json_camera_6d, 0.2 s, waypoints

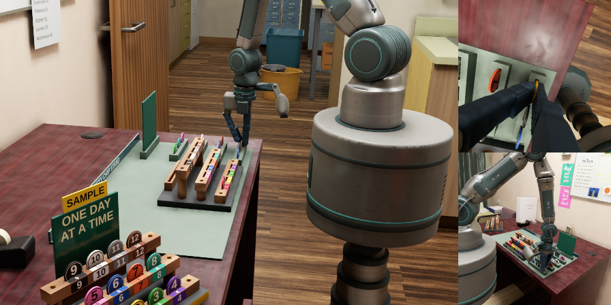R 40 -34 1758, -3 94 34, 99 7 -11, 2. Base. Camera 616, 3 -94 -35
{"arm": {"position": [0.040, -0.034, 1.758], "rotation": [0.132, -0.336, 0.932, 0.991, 0.072, -0.114], "gripper": 0.002}, "base": [0.000, 0.000, 0.000]}

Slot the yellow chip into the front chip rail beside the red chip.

{"arm": {"position": [0.041, -0.055, 1.748], "rotation": [0.141, -0.338, 0.930, 0.990, 0.079, -0.121], "gripper": 0.000}, "base": [0.000, -0.001, 0.000]}
